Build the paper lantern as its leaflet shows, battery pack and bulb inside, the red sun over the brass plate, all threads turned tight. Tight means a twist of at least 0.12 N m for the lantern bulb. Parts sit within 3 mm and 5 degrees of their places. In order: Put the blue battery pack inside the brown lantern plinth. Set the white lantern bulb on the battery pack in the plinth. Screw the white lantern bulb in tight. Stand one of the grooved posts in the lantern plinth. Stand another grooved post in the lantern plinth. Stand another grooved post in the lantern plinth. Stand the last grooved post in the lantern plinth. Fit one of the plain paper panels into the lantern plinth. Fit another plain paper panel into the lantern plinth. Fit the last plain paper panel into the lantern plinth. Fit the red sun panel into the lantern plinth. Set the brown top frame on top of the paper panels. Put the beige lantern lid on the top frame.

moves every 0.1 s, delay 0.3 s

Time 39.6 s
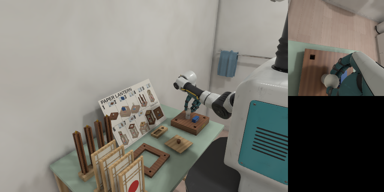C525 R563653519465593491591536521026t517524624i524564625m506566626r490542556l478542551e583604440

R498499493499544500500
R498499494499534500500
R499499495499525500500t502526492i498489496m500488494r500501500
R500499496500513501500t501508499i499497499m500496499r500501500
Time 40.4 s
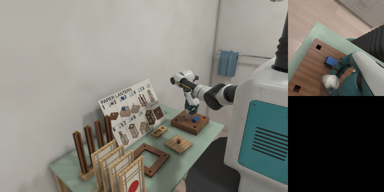C525 R563654517477593527559536428027t515522624i524563625m506565625r490543556l478542551e576596444

R499498498500500500500t501496500i500509500r500499506l500499504
Rt500499500r500499505l501497504
Rt500502500m500501500l501498504
Rt499503500r500500502l500500503
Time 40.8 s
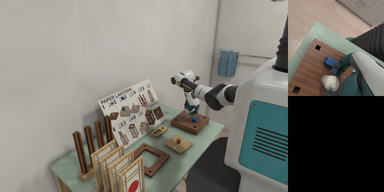C525 R563654517477593527559536427039t515517624i524571625m506572625r490542557l478542552e576597444

R500497498500498500500r500500502l500500503
R501497499500491500500i499500500
R501497500500481500500r500500502
R502498501500468500500r500500502l500500501
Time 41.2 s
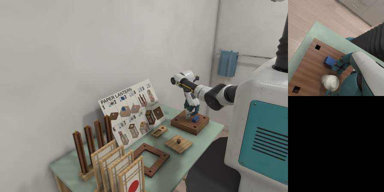C525 R563654517477593527559536427045t516516624i524576625m506576625r490541562l479539557e576596444

R503498501500457500500
R503499502500446500500r500500502
R502498504501440500500
R501498505500435500500
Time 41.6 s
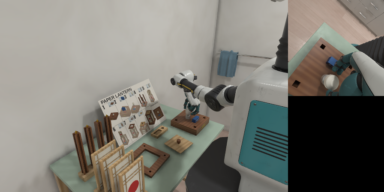C525 R563654518471593521573536442044t515517624i523576625m506576625r490540564l478539559e576598443

R500498505500434500500
R498498504500435500500
R496498504501434500500
R495498503500434500500
